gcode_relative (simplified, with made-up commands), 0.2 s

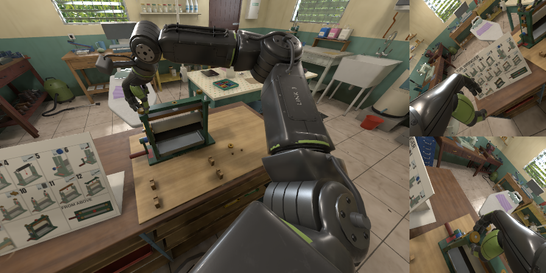R 545 -160 281, -1 -1 -100, 97 26 -1, 30, tips 14 24 124, 24 70 125, 6 69 125, -10 41 61, -21 39 55. L 353 331 340, 0 0 -100, -97 26 0, 40, tips 14 -20 124, 24 -74 126, 7 -75 125, -10 -40 66, -22 -40 59. Base. Head -41 42. Camera 85 -54 528, 56 -49 -67, -65 -76 0

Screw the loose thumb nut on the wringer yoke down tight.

T1 G91 G1 X0.2 Y-0.4 Z0.1 A0.1 B-0.1 C20.8 S31.0
T1 M100 (ring) 0.0 -1.1 1.4
T1 M100 (little) 0.0 0.2 1.3
T2 G91 G1 X-0.3 Y0.0 Z0.1 A0.0 B0.0 C0.0 S39.9
